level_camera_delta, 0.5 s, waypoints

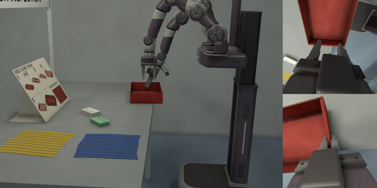R 46 534 2215, -42 91 -1, -1 1 100, 14. L 50 427 1986, 0 100 1, 99 0 -11, 56. Base. Camera 580, 0 26 97, 100 -1 0

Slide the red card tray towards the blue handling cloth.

R501500502500500500498 L501499502500500500500 B503512500
